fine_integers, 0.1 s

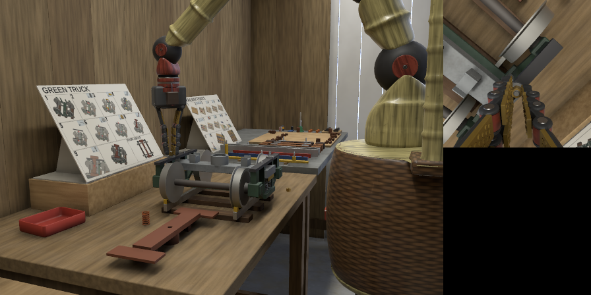R 649 36 171, 0 0 -100, 73 69 0, 11. Base. Camera 62 1103 364, 37 -92 -16, -93 -37 -1
64857,3552,17088,-12444,-28822,39,1073,0,0,0

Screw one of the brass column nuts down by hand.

64830,3492,17111,-18944,-25024,53,682,2,-12,1
